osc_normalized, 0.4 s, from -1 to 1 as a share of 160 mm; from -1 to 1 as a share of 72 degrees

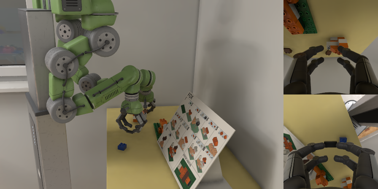R 209 -200 115, 0 0 -100, -61 80 0, 25, tips 19 -21 131, 18 21 131, -18 15 129, -18 -15 129. L 407 27 107, 26 49 -83, -87 50 2, 36, tips 19 25 146, 18 -26 146, -18 -26 146, -18 27 146. Base. Camera -289 -1140 654, 48 82 -33, 87 -50 1

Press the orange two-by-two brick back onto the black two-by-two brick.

[0.002, -0.002, -0.001, 0.000, 0.000, 0.000, 0.84, 0.000, 0.000, 0.000, 0.000, 0.000, 0.000, 0.000, 0.000, 0.000, 0.000, 0.000, 0.000, 0.262, -0.337, -0.014, -0.248, 0.128, 0.033, 0.62, 0.000, -0.030, 0.003, 0.000, 0.032, 0.000, 0.000, 0.032, 0.000, 0.000, -0.032, 0.000, 0.000, 0.000, 0.000]
